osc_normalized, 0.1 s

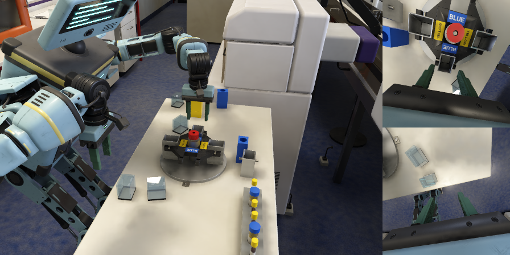R 329 -319 197, 0 1 -100, -1 -100 -1, 55. L 535 56 146, 1 -1 -100, -100 -1 -1, 55. Base. Camera 695 -970 727, -15 84 -52, 98 18 1

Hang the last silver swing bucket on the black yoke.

[0.000, 0.000, 0.000, 0.000, 0.000, 0.000, -0.01, 0.000, 0.000, 0.007, 0.000, 0.000, 0.000, -0.01, 0.000, 0.000, 0.000]
